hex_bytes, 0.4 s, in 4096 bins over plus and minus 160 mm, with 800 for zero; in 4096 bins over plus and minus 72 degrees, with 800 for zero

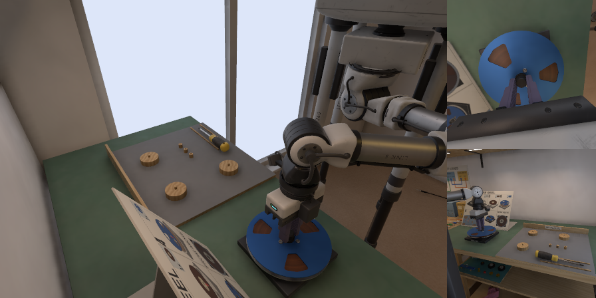R 132 454 371, 0 100 0, 83 0 56, 21. Camera 520, -1 55 84, 100 1 0

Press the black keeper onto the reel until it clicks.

7FC8067CC800800800A37
